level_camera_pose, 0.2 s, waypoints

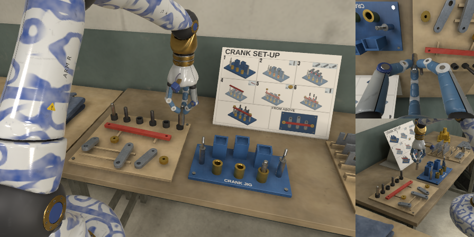R 15 391 660, -1 100 0, -72 0 69, 11, tips 0 -13 145, 11 6 145, -12 7 145. Base. Camera 537, 0 54 84, 100 0 0
R504598415499600500428500569011t500500500i500500500m500500500 B500500500

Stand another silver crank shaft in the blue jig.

R515598405500600499427500569000t500510495i486493492m514493492
